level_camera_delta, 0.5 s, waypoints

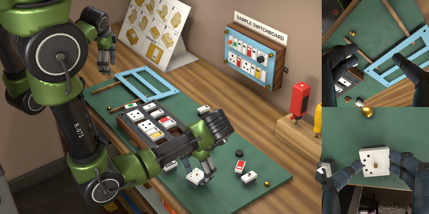R 55 957 959, 0 100 0, 73 0 -68, 40, tips 0 -28 145, 12 28 146, -12 28 146. L -244 840 1435, 0 100 0, 23 0 97, 56, tips 0 37 146, 12 -36 146, -12 -36 147. Base. Camera 1006, -3 59 81, 100 6 0

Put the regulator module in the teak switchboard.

R532444535509470480485t500518495i500485496m500485497 L500500500500500500501t500500500i500500500m500500500 B500500500
